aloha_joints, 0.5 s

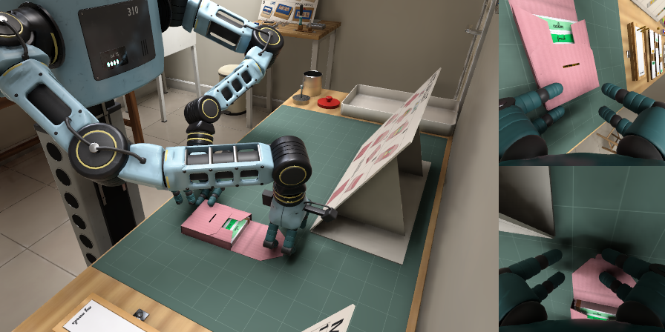R joints 54 10 -53 55 -124 86 -60, 561 -67 7, -4 20 -98, 5 -98 -20, 48, tips 19 -32 116, 19 32 116, -19 32 116, -19 -32 116. L joints 66 26 -106 117 -153 43 17, 349 -102 37, 27 -63 -73, -20 -77 60, 47, tips 19 32 116, 19 -31 115, -19 -32 116, -19 32 115. Torso joints 681. Base. Camera 757 -598 552, -40 74 -55, 88 47 -1
[1.149, 0.455, -1.847, 2.043, -2.670, 0.751, 0.305, 0.42, 0.019, 0.032, 0.116, 0.019, -0.031, 0.115, -0.019, -0.032, 0.116, -0.019, 0.032, 0.115, 0.947, 0.170, -0.919, 0.956, -2.167, 1.502, -1.055, 0.43, 0.019, -0.032, 0.116, 0.019, 0.032, 0.116, -0.019, 0.032, 0.116, -0.019, -0.032, 0.116, 0.681, 0.000, 0.000, 0.000]

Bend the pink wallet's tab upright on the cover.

[1.141, 0.458, -1.848, 2.031, -2.669, 0.732, 0.305, 0.51, 0.019, 0.032, 0.115, 0.019, -0.051, 0.118, -0.019, -0.033, 0.116, -0.019, 0.032, 0.115, 0.873, 0.260, -0.931, 1.166, -2.216, 1.450, -0.977, 0.44, 0.019, -0.032, 0.116, 0.019, 0.033, 0.116, -0.019, 0.034, 0.117, -0.019, -0.032, 0.116, 0.681, 0.000, 0.000, 0.000]
